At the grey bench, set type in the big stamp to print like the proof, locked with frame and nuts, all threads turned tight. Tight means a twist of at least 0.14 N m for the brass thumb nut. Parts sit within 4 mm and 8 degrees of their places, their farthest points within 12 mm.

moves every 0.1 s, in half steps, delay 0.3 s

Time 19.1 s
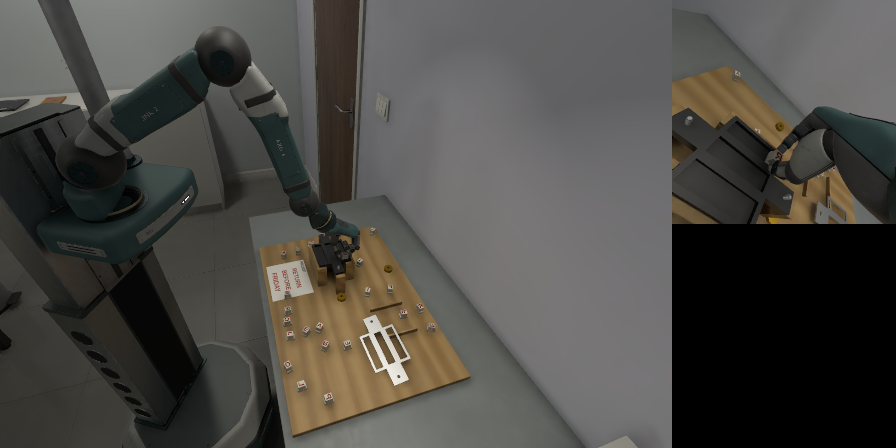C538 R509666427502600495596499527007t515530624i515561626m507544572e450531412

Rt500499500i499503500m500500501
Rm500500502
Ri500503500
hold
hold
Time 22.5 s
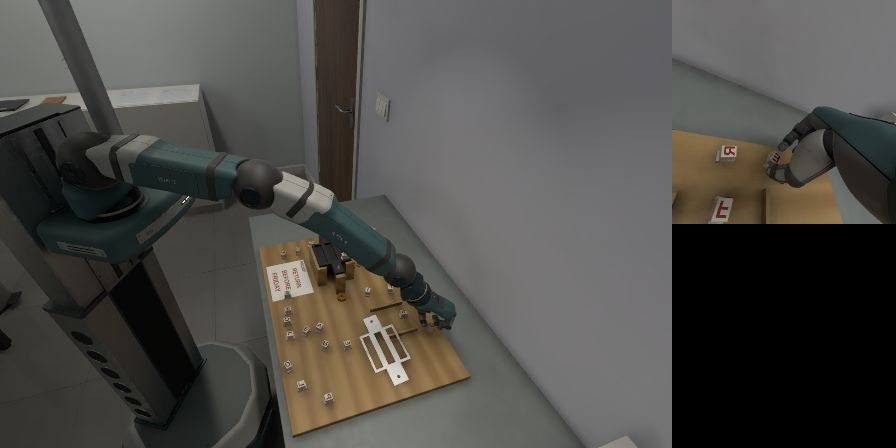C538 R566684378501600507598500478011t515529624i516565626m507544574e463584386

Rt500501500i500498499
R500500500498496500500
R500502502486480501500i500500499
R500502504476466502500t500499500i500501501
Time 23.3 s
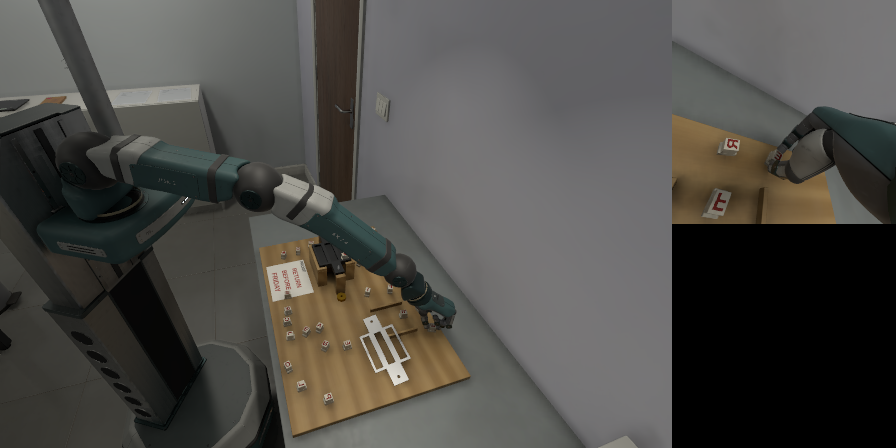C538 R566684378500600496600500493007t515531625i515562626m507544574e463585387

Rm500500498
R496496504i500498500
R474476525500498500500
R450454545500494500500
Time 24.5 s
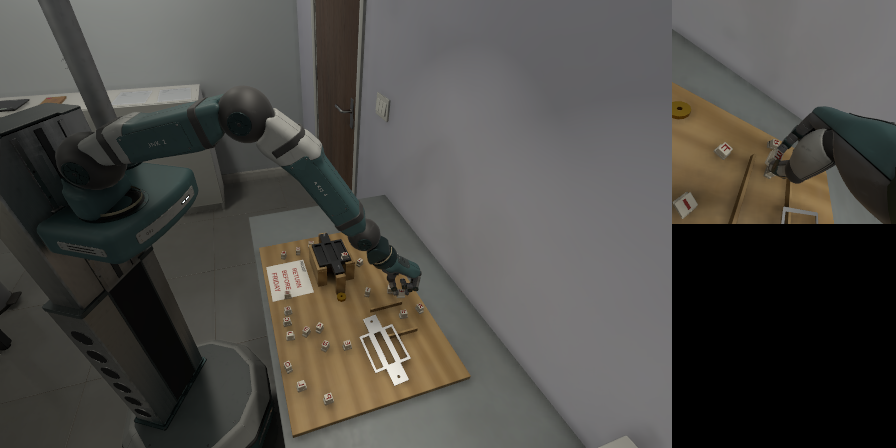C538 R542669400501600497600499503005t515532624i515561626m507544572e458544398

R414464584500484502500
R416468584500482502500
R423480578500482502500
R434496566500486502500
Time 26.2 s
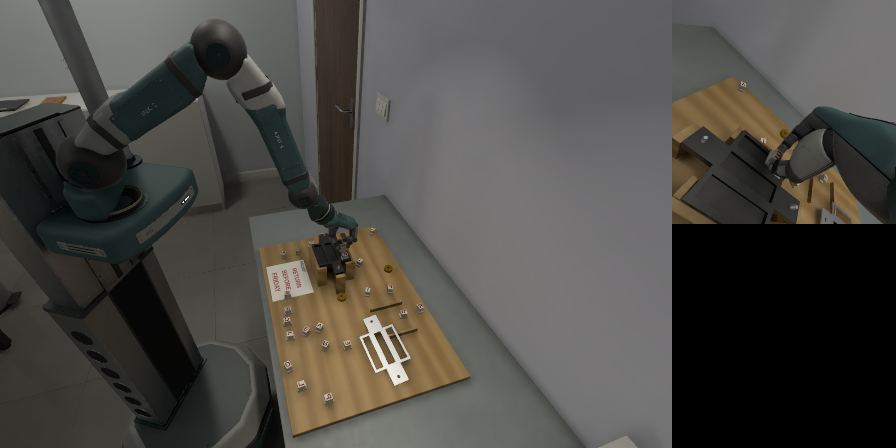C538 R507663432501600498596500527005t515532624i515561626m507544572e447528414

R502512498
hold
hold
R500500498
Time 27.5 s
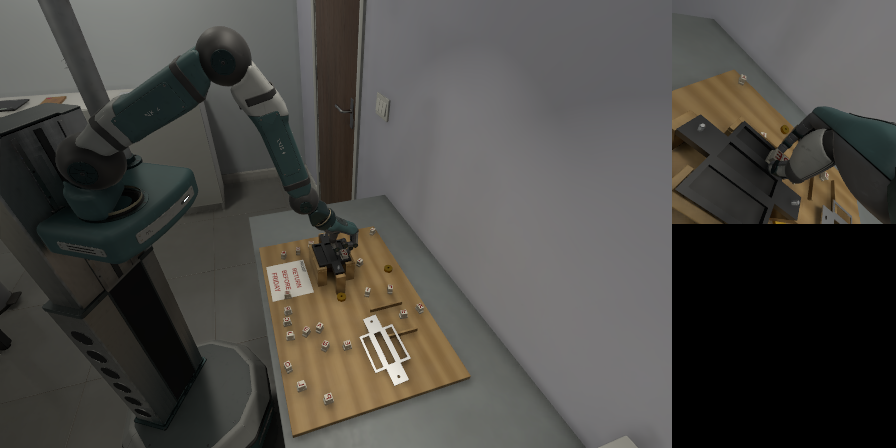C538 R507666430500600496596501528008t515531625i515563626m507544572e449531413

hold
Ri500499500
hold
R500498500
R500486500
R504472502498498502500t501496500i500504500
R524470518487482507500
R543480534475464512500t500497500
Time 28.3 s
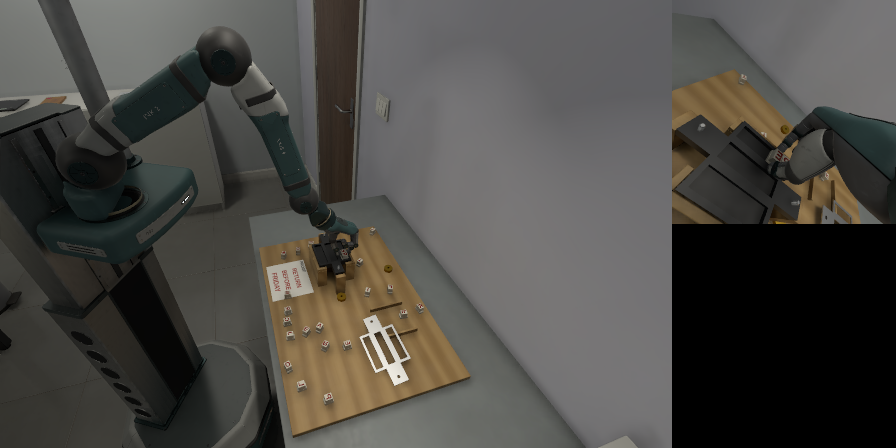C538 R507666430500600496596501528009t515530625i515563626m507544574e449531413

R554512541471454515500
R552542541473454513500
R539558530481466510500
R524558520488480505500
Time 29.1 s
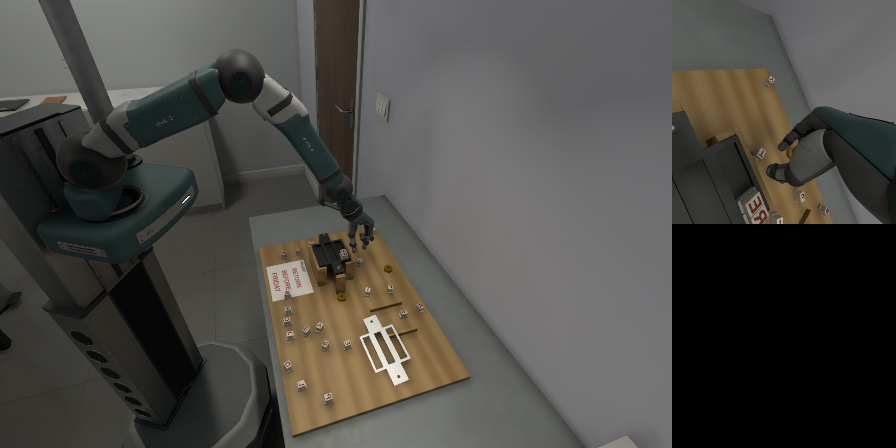C538 R521673439494595470576523560014t515527625i516567626m507544574e455545420

R502520502500498500500
R500516502
hold
hold
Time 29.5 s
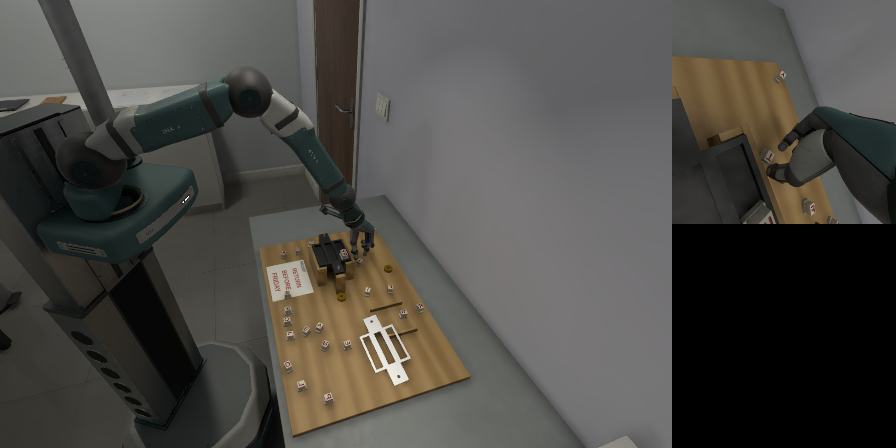C538 R522679440494595469575524562014t515527625i516567626m507544574e456550421

R500500500
hold
hold
R500508498
R502514498500502500500
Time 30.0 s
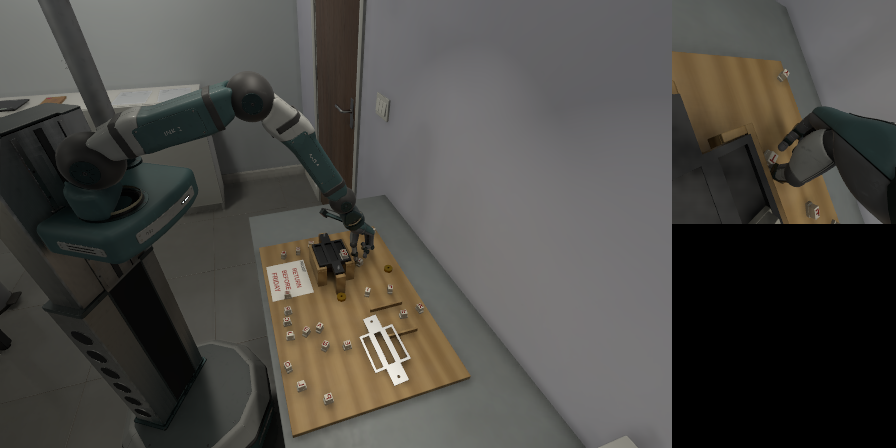C538 R522681440495595469574524562014t515527625i516567626m507544574e457551421

R502518498502504500500
R500518498502504502500t500507500i500494500
R500512498
R500504498i500494500
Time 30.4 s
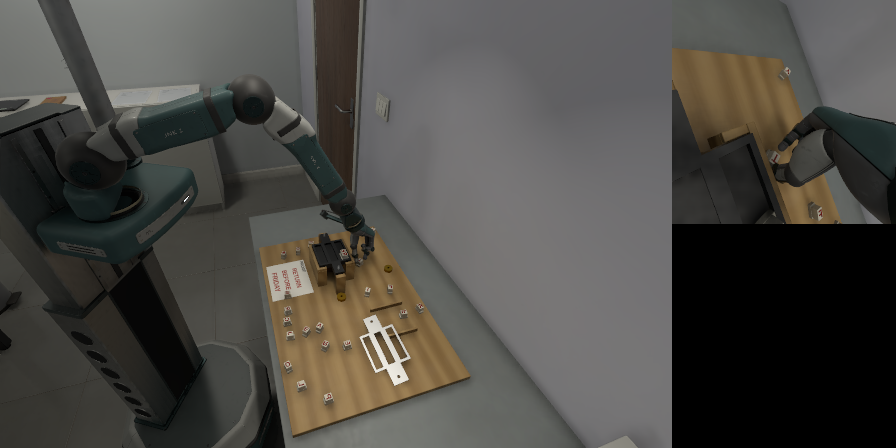C538 R522683440494595469575524562014t515527625i516567626m507544574e457553421

Rt500506500i500496500
R500500500500500500500t500502499i500496499
Rm500499499
R498492496m500499498
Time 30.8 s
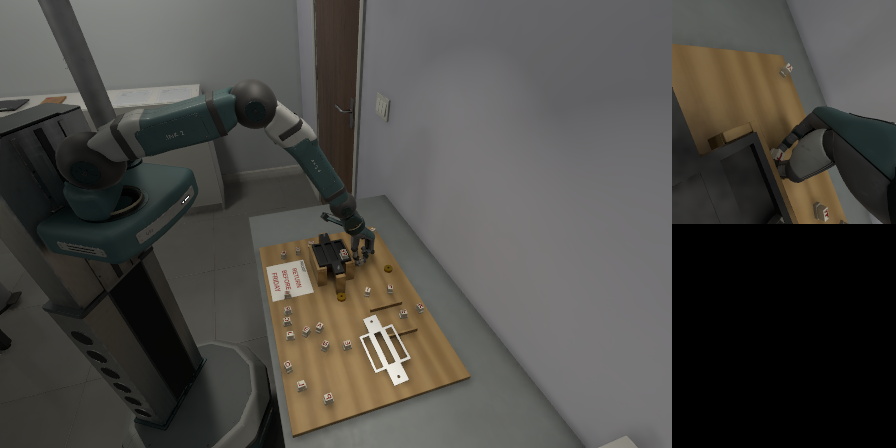C538 R522685440493595470576524560006t515532625i515562626m507544574e458555421

R493452487500502500500
R488408475500504500500i500498499
R478386460500506500500
R471392446500508500500
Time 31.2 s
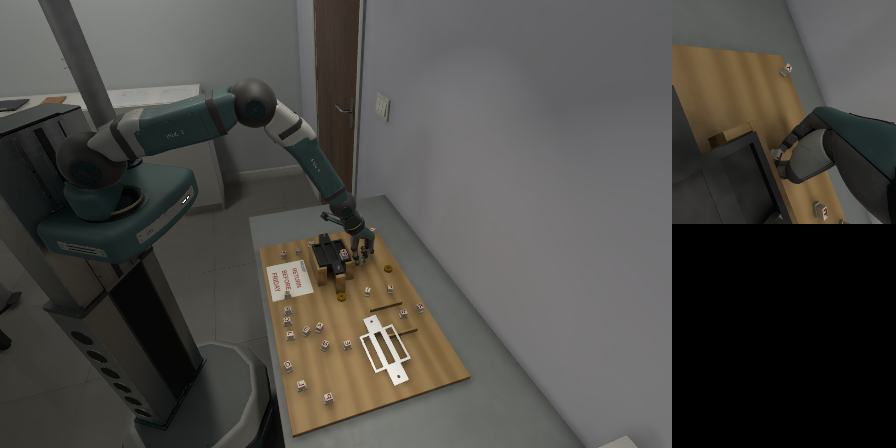C538 R521681439493595470576524560006t515532624i515561626m507543572e457551420

R463420427500512500500
R453450408500516502500
R446476395500520502500
R446498393500522502500
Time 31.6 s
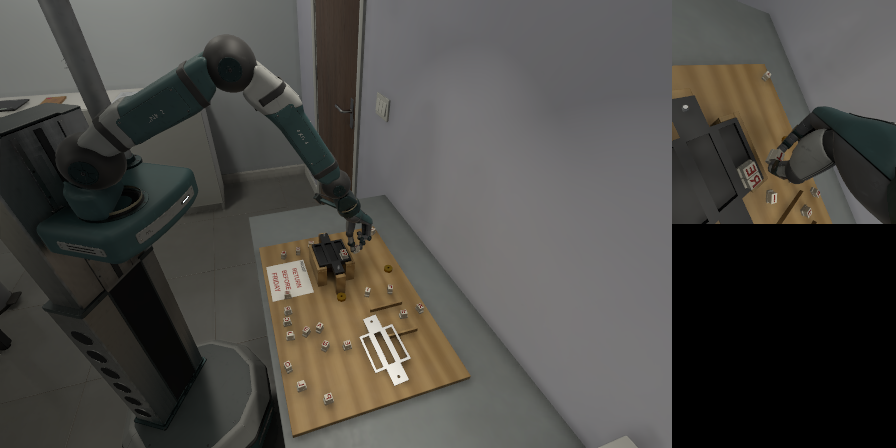C538 R515660428492595471580523555006t515532624i515561625m507543572e449530413

R451532402500520502500
R458562416500516500500
R468590435500512500500
R477600452500510500500
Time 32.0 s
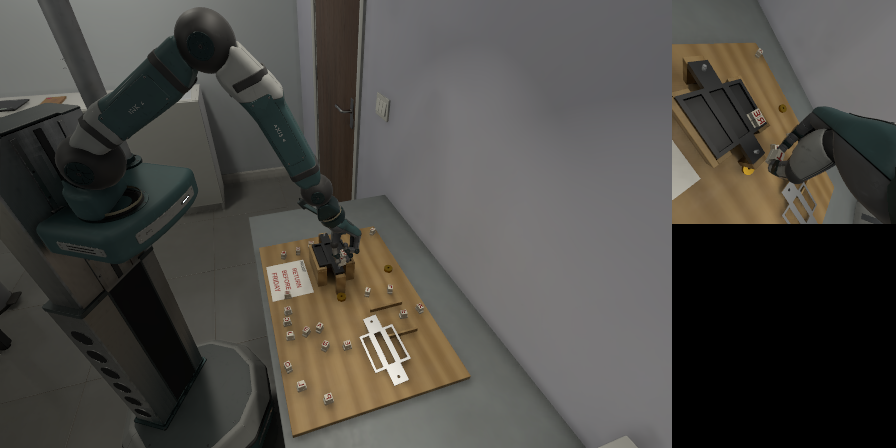C538 R504659408487595472587524543006t515532624i515561625m507543572e446524403

R485584465500508500500
R490560475
R492540483500502500500
R495528490500502500500i500499500
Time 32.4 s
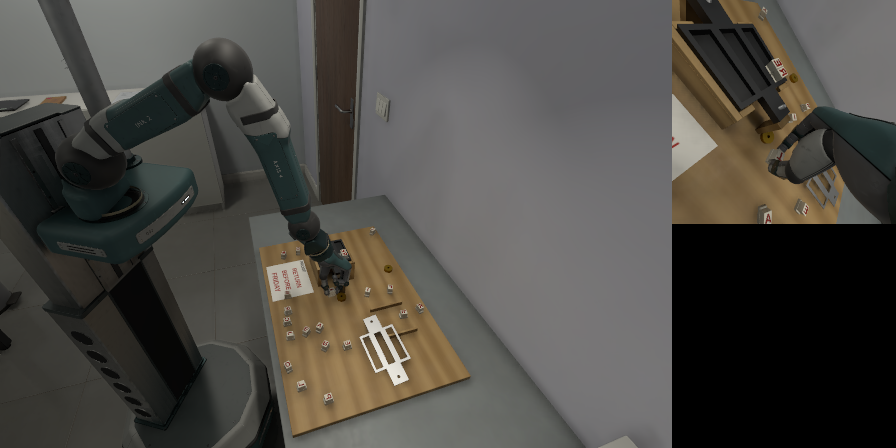C538 R499678397485595473590524536006t515532624i515561625m507543572e454537397

Rt500501500
R500504498t500499500i500501500
Rt500496500i500503500
Rt500495500i500505500
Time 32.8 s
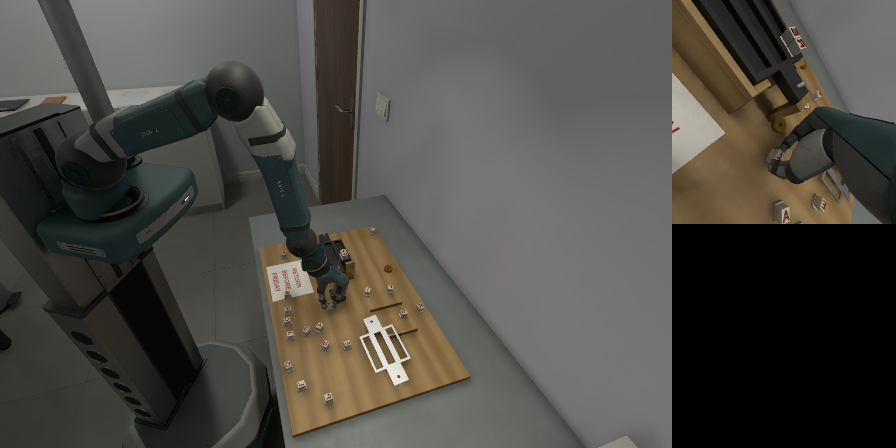C538 R497685395484595474591524534006t515532624i515561626m507543572e457542396

hold
Rm500500501
Rm500500502
Ri500501500
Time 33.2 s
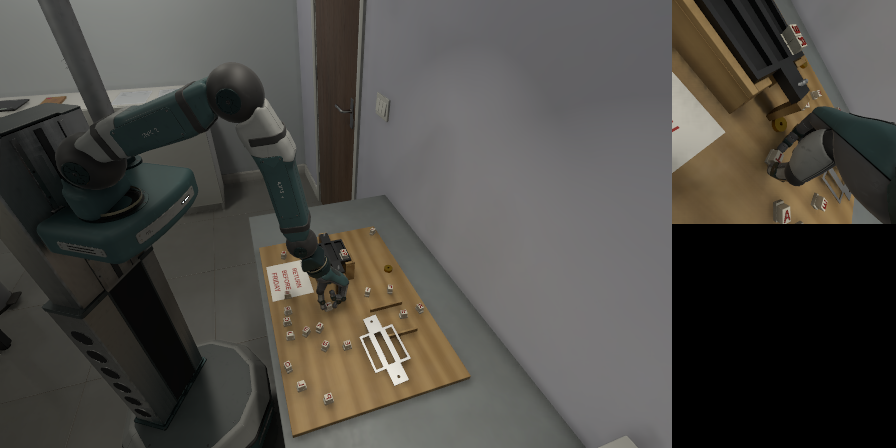C538 R497685395485595473591524534012t515527624i515565626m507543572e457542396

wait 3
R500496496514532497500
R499492492528562493500
R499492490533574489500
R497494490535574485500
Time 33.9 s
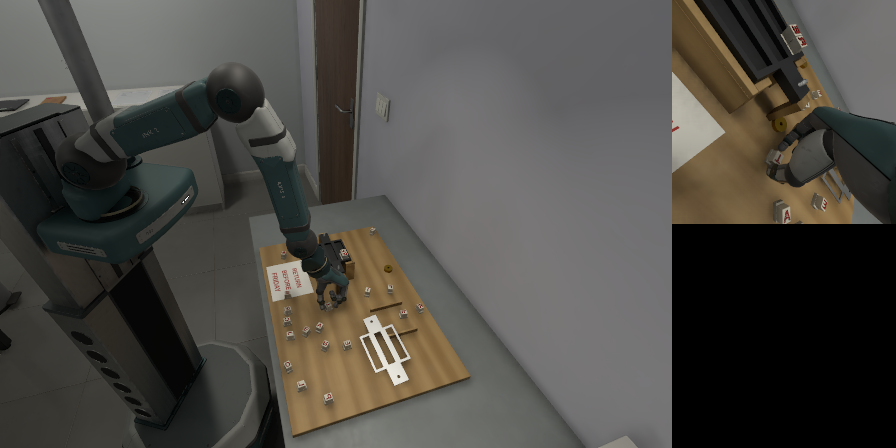C538 R497685395484595475592524532014t515527624i515567626m507543574e457542395

R495496490536574481500
R493500491538572476500
R491504493539566470500
R489506493541562464500
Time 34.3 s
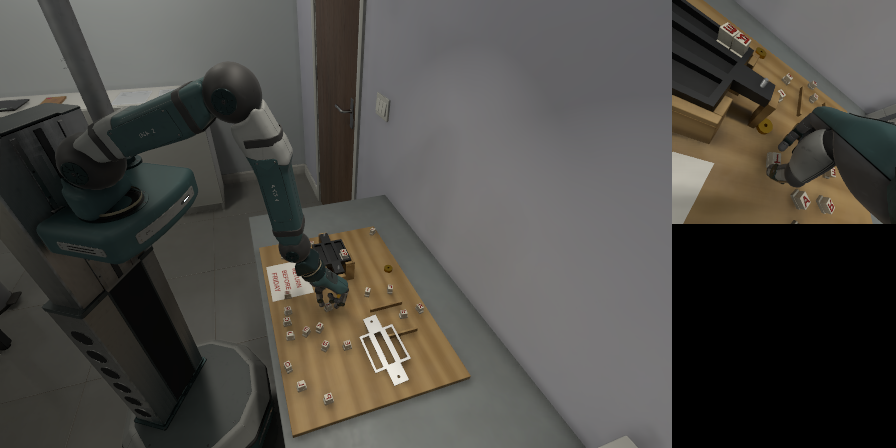C538 R497683394488599508598513485014t515526624i515567626m507543574e457542391

R487506493544558458500
R487508493542550456500t500506500i500494500
R492506497527530469500
R496502498i500494500
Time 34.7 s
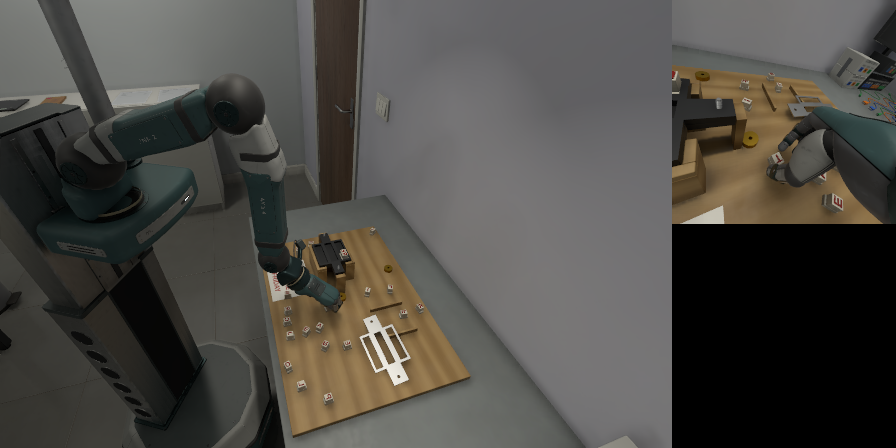C538 R497684394521591535582503443014t515526624i515567626m507543574e459550389

R500500500t500505500i500494500
Rt500505500
Rt500501499i500497499
R500500500496496502500m499500499
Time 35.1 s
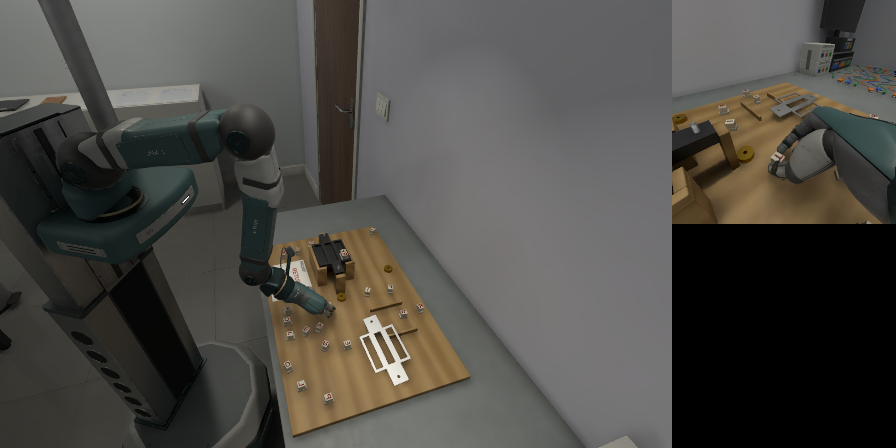C538 R496684393544579543570500429006t515532624i516562626m507543574e461557388

R504500502479480516500t500501499
R508498501463462530500m500500498
R508496501453448533500
R504498504452442529500
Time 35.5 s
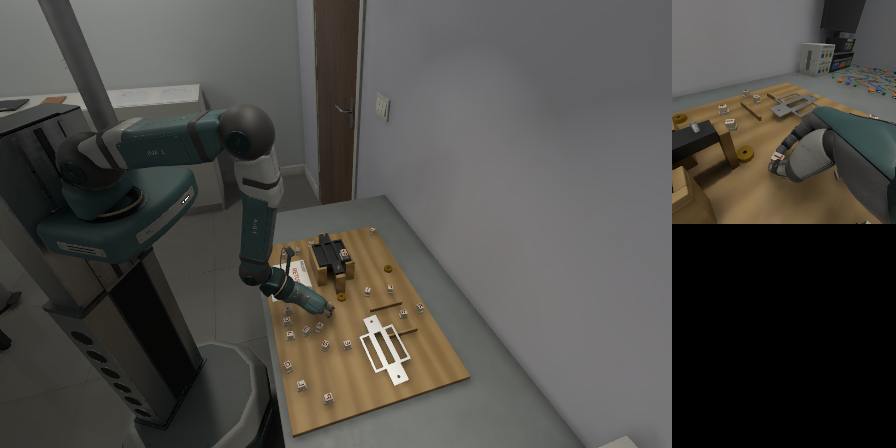C538 R496684393541581542572500431004t515532624i516559625m506543573e461555388

R505498506454440522500
R505498506453438516500
R503500506453434508500
R501502506454434502500
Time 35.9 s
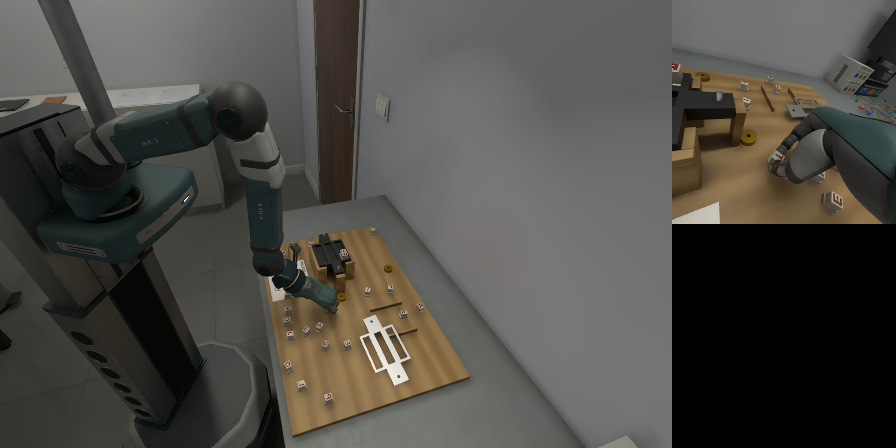C538 R496684393509597521593499463004t515532624i516559625m507543572e458546390

R499502506453436496500
R497502506453436492500
R494504505453438486500
R494506505450442479500
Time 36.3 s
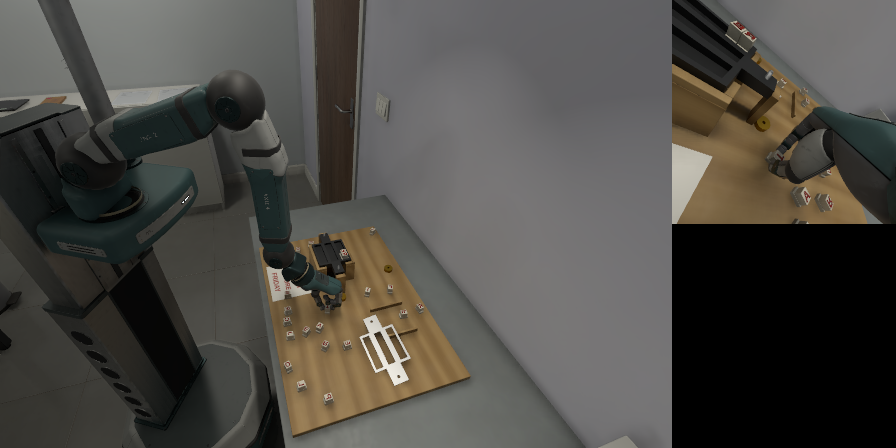C538 R496684393502599488599499510004t515532624i516559625m507543572e458544393

R494508503449446471500
R492508503453454468500i500499500
R494506501470472479500t500501500i500499500
R498502500487490491500t500499500i500501500
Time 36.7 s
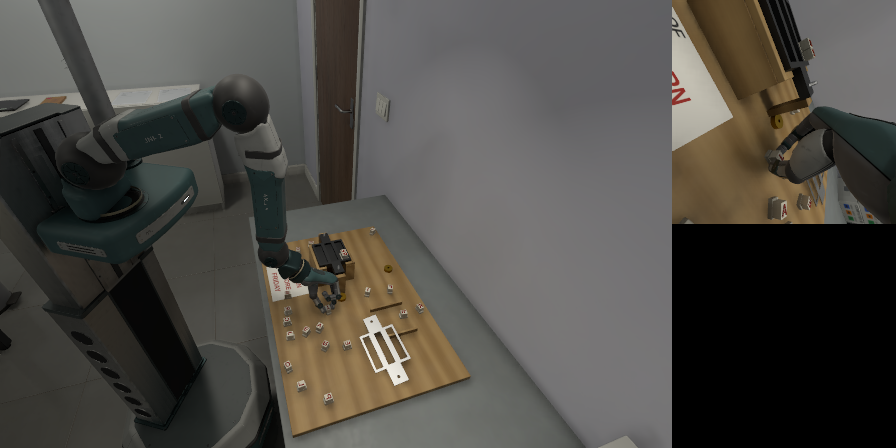C538 R496685393525588460585499552004t515532624i516559625m507543572e460550396

Rt500496500i500503500
R500500500t500494500i499506500
Rt500494500i499508500m500500501
Rt500497500m500500502
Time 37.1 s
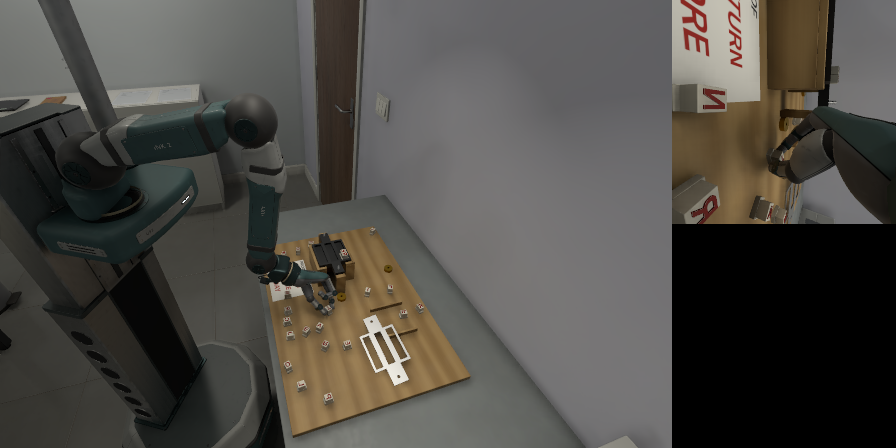C538 R496685393544575450575500567005t515532624i516559626m507543572e461555397

Ri500503500
hold
R500500500500500500500
R502500500504504504500
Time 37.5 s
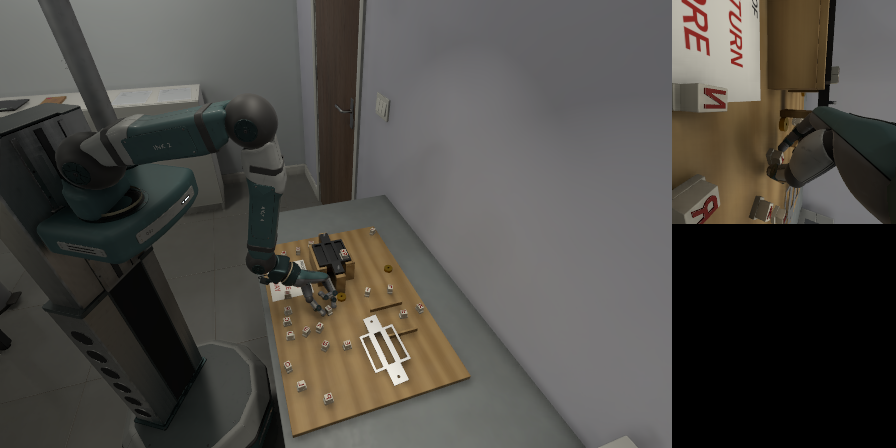C538 R496685393544575451575500566014t515526624i515567625m507543574e461555397

R506496495526524518500
R509490493547546532500
R509486493557560533500
R509488491559568527500
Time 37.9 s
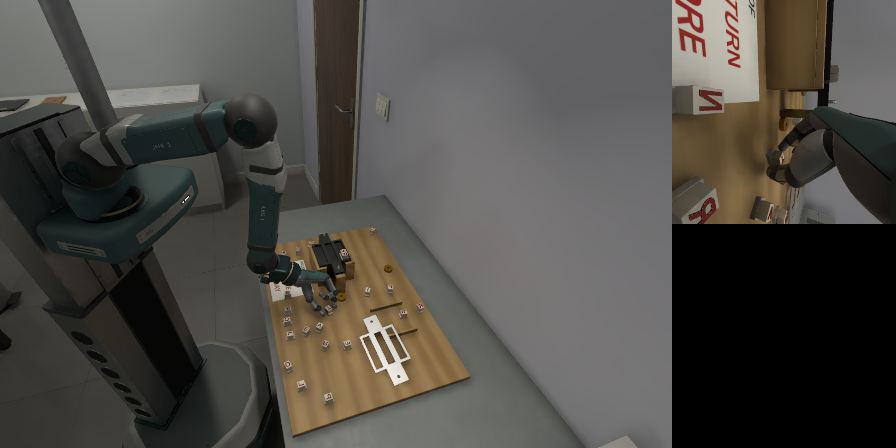C538 R496685392536581454579499561014t515526624i515567626m507543574e461553396

R507490491558574517500
R503492490555576507500
R499496488554576499500
R497500490554576493500
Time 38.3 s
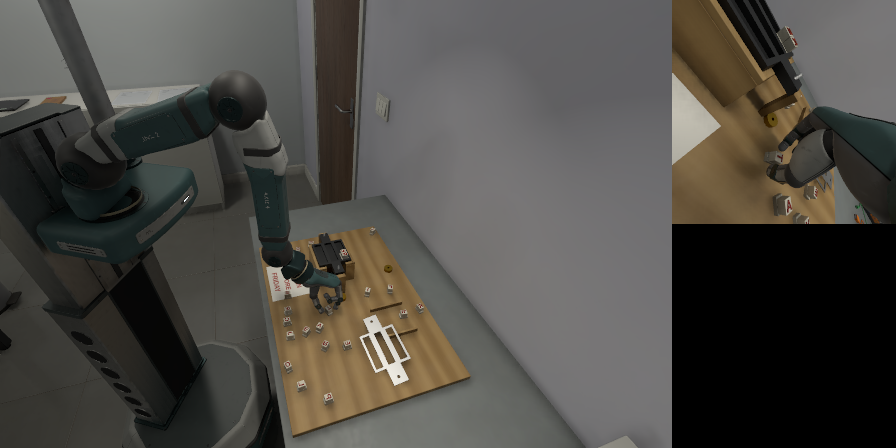C538 R497684392503599484599499516014t515526624i515567626m507543574e458544393

R495502490555574485500
R493506491554572475500
R489508491555568465500
R489508493553558461500
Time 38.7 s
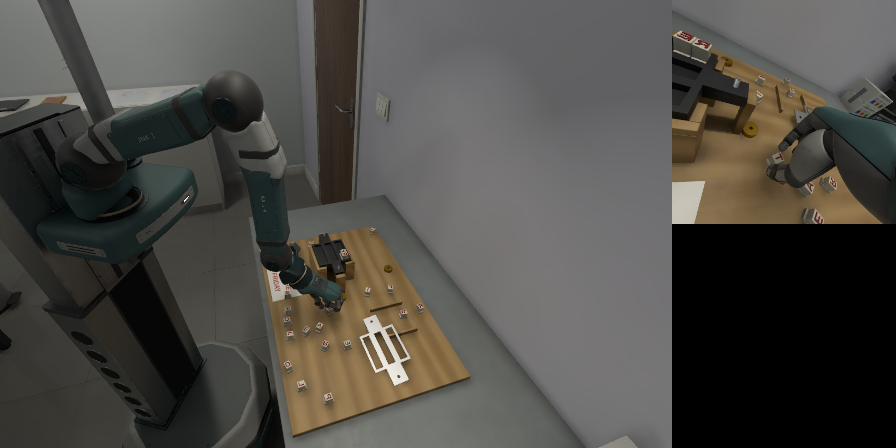C538 R497683391509597521592500462014t515526624i515567626m507543574e458545389

R491504495534536473500
hold
R500500498502502496500
hold
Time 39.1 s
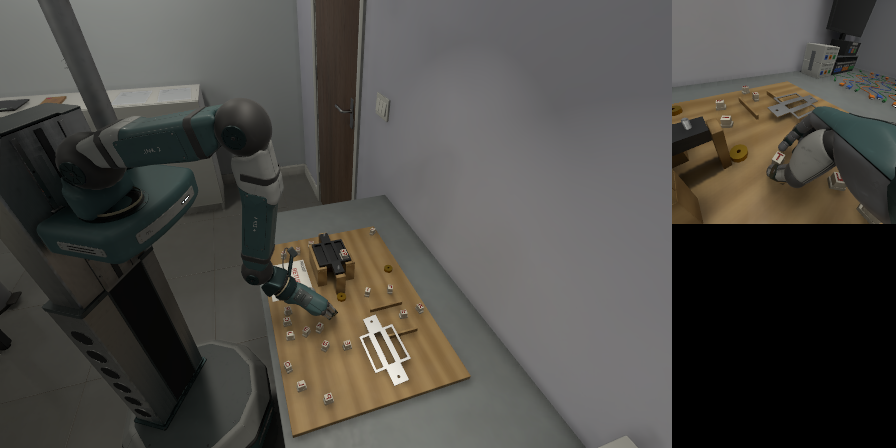C538 R496684391543580542570500428014t515526624i515567626m507543574e461556386

R500502500500500500500
Rt500506500i500495500
Rt500510500
Rt500505500i500494500
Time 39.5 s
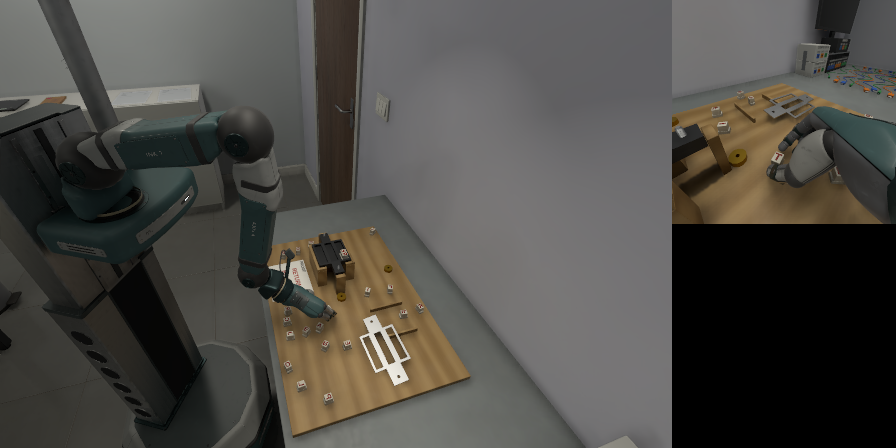C538 R496684391545579542569500427014t515526624i515567626m507543574e461557386

Rt501504500i501494500
Rt500501499i500497499
Rm500500499
R500500500496496502500t500502499m500500498
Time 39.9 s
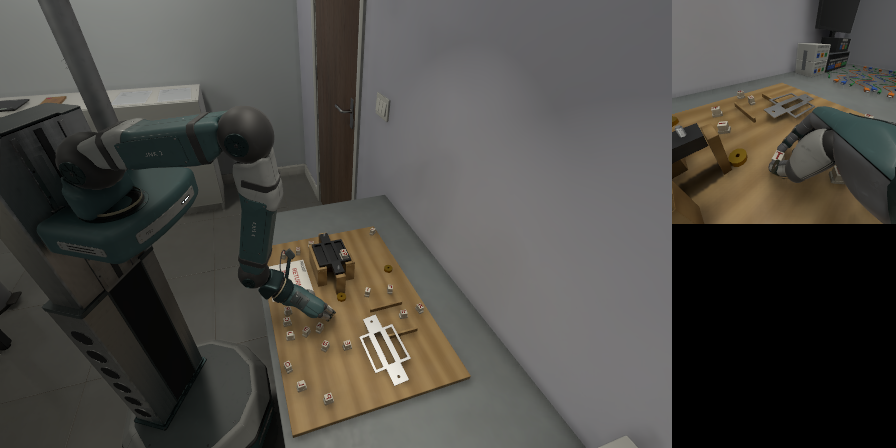C538 R496684391545579542569500428005t515532625i515562626m507543574e461557386

R504498500480480518500
R506498499465462531500i500499500
R506496501455450534500
R506496503455444530500
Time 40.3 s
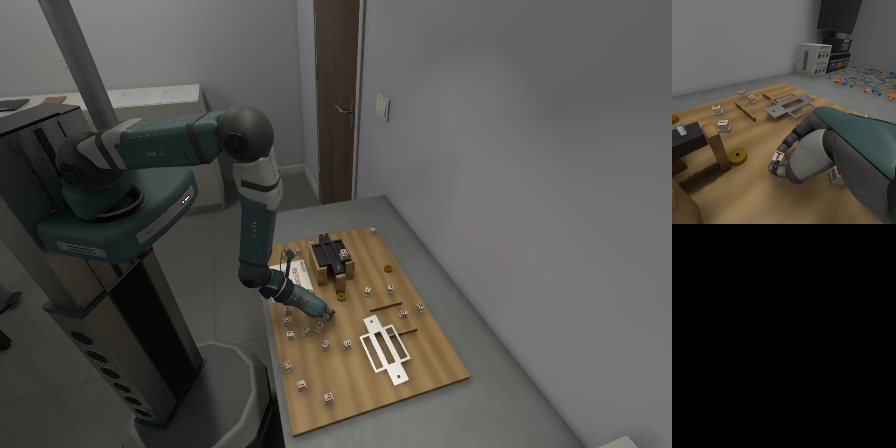C538 R496684391538583540573499432005t515532624i515561625m507543572e461555386

R506498503454440522500
R504500504453438516500
R503500506455436510500t500501500i500499500
R503500506458440504500t500499500i500501500
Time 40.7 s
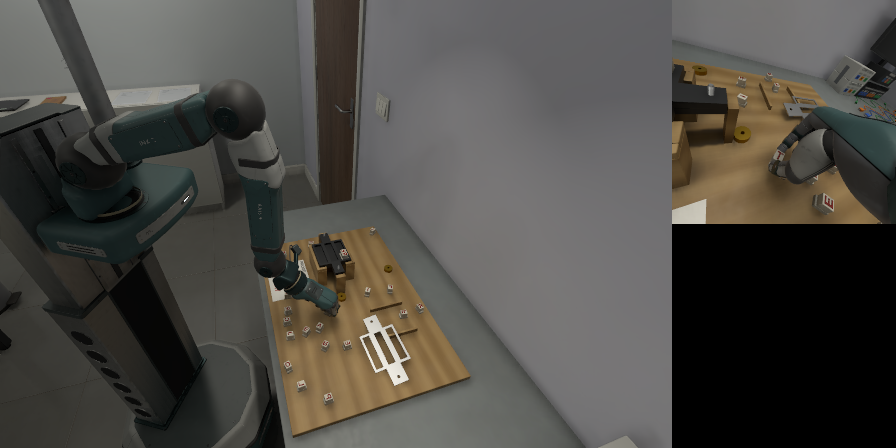C538 R496684390507598518594499466005t515532624i515562626m507543572e458546388

R500498504t500497500i500503500
R500496500496496500500t500501500i500497499m499500502
R500496498504506502500t501502500m500500501
Rm499500500
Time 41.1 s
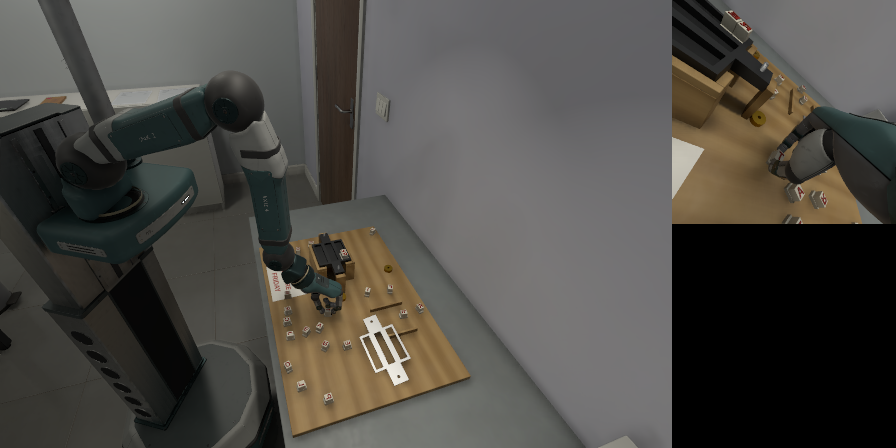C538 R496684390501600492600500503007t515531624i515563626m507543572e458544390

Rm500500499
R501494506
R504456526500494500500m500500499
R511416549500488500500i500498500
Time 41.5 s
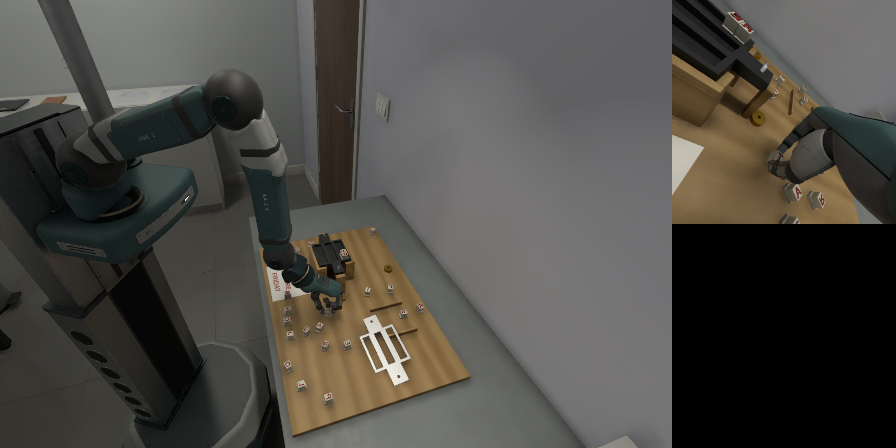C538 R496684390500600493600500501006t515532624i515561625m506543573e457543390

R512400567500484500500
R515404577502484500500
R518422589502482500500
R520444603502478500500
